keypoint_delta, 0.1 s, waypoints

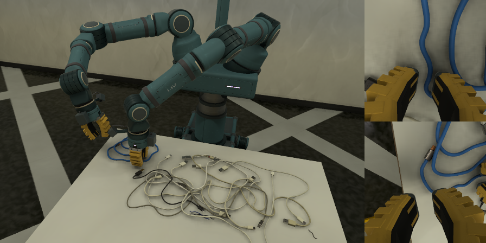R -267 538 754, 32 94 -11, 94 -34 -11, 19. L -124 594 699, 0 100 0, 23 0 97, 18. Camera 611, 2 53 85, 100 -3 0

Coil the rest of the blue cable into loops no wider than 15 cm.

R502500500501500501493504502 L500504502499500496501500504
